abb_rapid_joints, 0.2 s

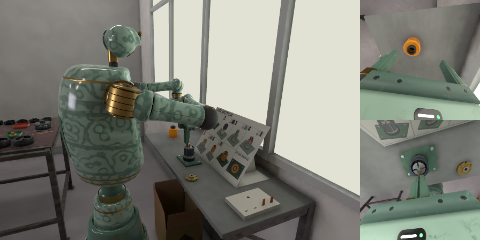R joints 79 7 -87 94 -143 113 49, 400 35 980, 1 0 -100, 0 -100 0, 2. L joints 70 60 -61 84 117 -118 -48, 498 422 1019, 0 0 -100, 95 -31 0, 110. Torso joints 389. Base. Camera -45 -941 1404, 37 89 -28, 92 -38 1
T_ROB_R: MoveAbsJ [79.1,6.9,-87.1,93.9,-142.6,112.6,49.4], vmax, fine, tool0;
T_ROB_R: g_MoveTo 2.0;
T_ROB_L: MoveAbsJ [69.7,59.7,-60.8,84.2,116.6,-117.6,-47.7], vmax, fine, tool0;
T_ROB_L: g_MoveTo 110.0;
Set_torso [388.6];
Set_base [0.0,0.0,0.0];

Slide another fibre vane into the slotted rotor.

T_ROB_R: MoveAbsJ [77.8,7.0,-87.7,93.3,-143.3,111.3,49.6], vmax, fine, tool0;
T_ROB_R: g_MoveTo 0.0;
Set_base [-0.1,0.0,0.0];
